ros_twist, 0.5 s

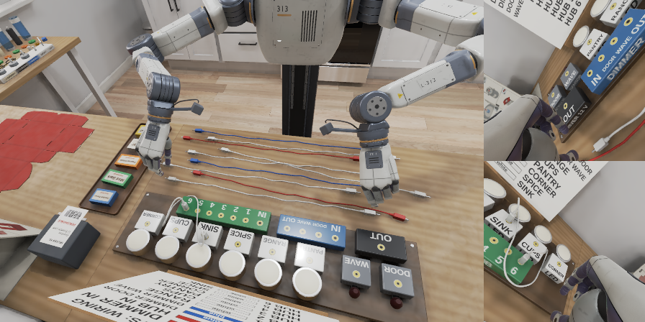R 620 -312 929, 3 -14 -99, 100 -5 4, 14, tips 15 27 124, 15 67 126, 7 43 74, -10 40 66, -22 39 59. L 593 258 895, 1 36 -93, -100 4 0, 14, tips 15 -27 124, 16 -67 126, 7 -43 74, -10 -40 66, -21 -39 60. Base. Camera 1011 91 1485, -61 -25 -75, -25 96 -12

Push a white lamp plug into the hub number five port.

right_twist: {linear: {x: -0.066, y: -0.054, z: -0.062}, angular: {x: -0.40, y: 0.06, z: 0.04}}
right_gripper: {position: 0.014}
right_thumb: {thumb_x: 0.000, thumb_y: 0.000, thumb_z: 0.000}
right_index: {index_x: 0.000, index_y: 0.000, index_z: 0.000}
right_middle: {middle_x: 0.000, middle_y: 0.000, middle_z: 0.000}
right_ring: {ring_x: 0.000, ring_y: 0.000, ring_z: 0.000}
right_little: {little_x: 0.000, little_y: 0.000, little_z: 0.000}
left_twist: {linear: {x: 0.000, y: 0.003, z: -0.001}, angular: {x: 0.02, y: -0.01, z: 0.00}}
left_gripper: {position: 0.014}
left_thumb: {thumb_x: 0.000, thumb_y: 0.000, thumb_z: 0.000}
left_index: {index_x: 0.000, index_y: 0.000, index_z: 0.000}
left_middle: {middle_x: 0.000, middle_y: 0.000, middle_z: 0.000}
left_ring: {ring_x: 0.000, ring_y: 0.000, ring_z: 0.000}
left_little: {little_x: 0.000, little_y: 0.000, little_z: 0.000}
cmd_vel: {linear: {x: 0.000, y: 0.000}, angular: {z: 0.000}}
